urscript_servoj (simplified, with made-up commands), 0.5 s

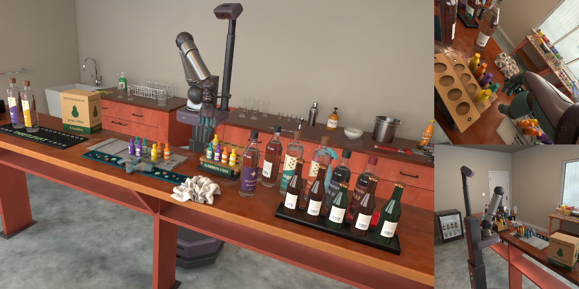R joints 12 24 57 113 -66 32 67, 462 266 188, 0 -1 -100, 93 36 0, 27, tips 15 26 125, 24 68 126, 7 68 126, -10 41 58, -22 41 53. Torso joints 858. Base. Camera 1826 819 674, -88 -32 -35, -37 92 9
servoj([0.2120, 0.4225, 0.9887, 1.9686, -1.1605, 0.5510, 1.1706])
rq_move(183)
set_thumb([0.015, 0.026, 0.125])
set_index([0.024, 0.068, 0.126])
set_middle([0.007, 0.068, 0.126])
set_ring([-0.010, 0.041, 0.058])
set_little([-0.022, 0.041, 0.053])
set_torso([0.858])
set_base([0.000, 0.000, 0.0000])

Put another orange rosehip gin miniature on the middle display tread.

servoj([0.8684, 0.8621, 1.3103, 1.9181, -1.0223, 0.5080, 0.1412])
rq_move(182)
set_index([0.024, 0.069, 0.125])
set_ring([-0.010, 0.040, 0.064])
set_little([-0.021, 0.039, 0.058])
